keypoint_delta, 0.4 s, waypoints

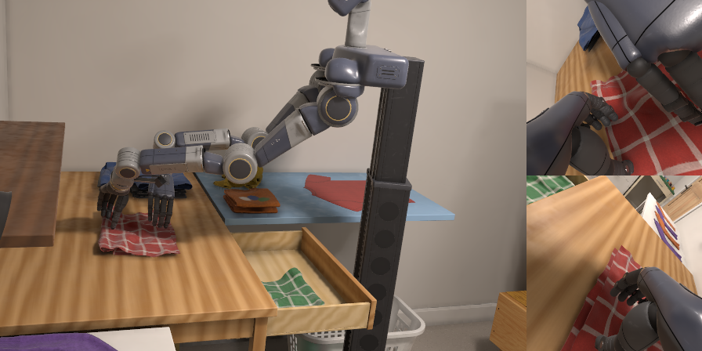R -249 633 1679, -10 99 -3, 26 0 -96, 60, tips 15 9 125, 21 84 125, 4 84 125, -13 84 121, -28 87 109. L -389 633 1640, -22 97 -6, 28 0 -96, 60, tips 15 -9 125, 21 -84 125, 4 -84 125, -12 -84 122, -28 -87 109. Base. Camera 1493, 2 27 96, 100 -9 0

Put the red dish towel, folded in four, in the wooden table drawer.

R499523500500499501500499501t500500500i500500500m500499500r500500500l500499500 L499523501499499504501499495t500500500i500500500m500500500r500500500l500501500 B500500500
